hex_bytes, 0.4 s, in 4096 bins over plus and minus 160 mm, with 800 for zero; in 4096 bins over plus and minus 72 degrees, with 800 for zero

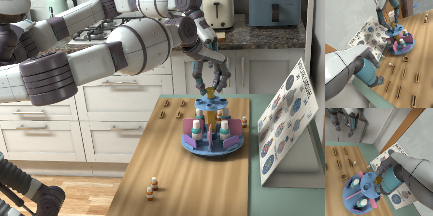R 111 589 1385, 0 100 0, 88 0 48, 33, tips 21 31 153, 34 85 155, 9 85 154. L 122 604 1686, 0 100 0, -58 0 82, 19, tips 22 -30 153, 23 -86 155, 9 -54 93. Base. Camera 821, -4 42 90, 100 8 0

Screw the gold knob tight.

8058078088087FA838D247FC83D8007FB7C08008007BC801800800800800800800D5F800800800800800800800800800800800800
